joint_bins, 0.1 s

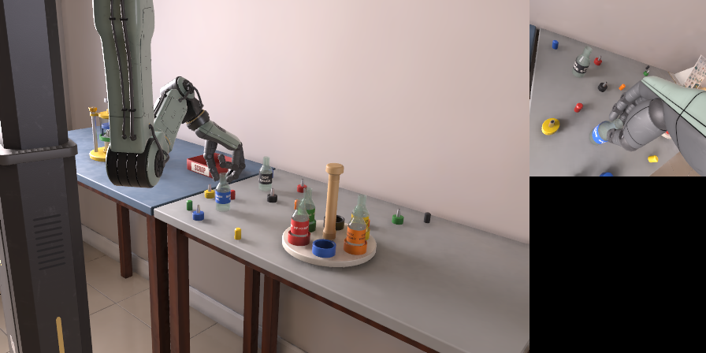R joints -49 -5 116 -36 -99 67, 417 216 105, -1 1 -100, 89 -46 -1, 15, tips 20 37 149, 31 72 150, 8 72 150, -13 48 79. Torso joints 744. Base. Camera -277 -937 561, 56 77 -32, 82 -58 4

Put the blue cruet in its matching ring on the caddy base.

128 128 128 128 128 128 1 128 133 127 127 129 128 128 125 127 128 128 128 128 128 128 128
